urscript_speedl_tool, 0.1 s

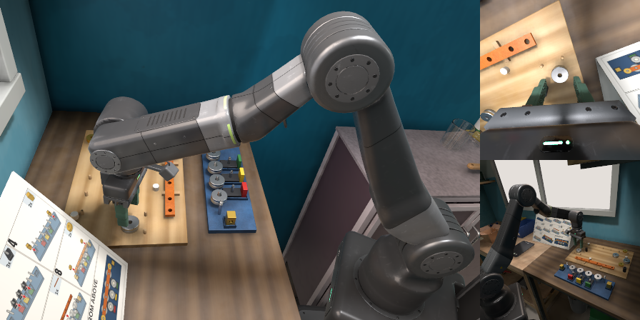R -140 591 488, 0 100 0, -12 0 -99, 51. Base. Camera 1509, 11 64 76, 99 -17 0

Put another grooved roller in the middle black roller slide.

speedl(in_tool([0.002, 0.001, 0.034, 0.00, 0.00, 0.00]), a=5)
rq_move(136)
set_base([0.000, 0.000, 0.00])
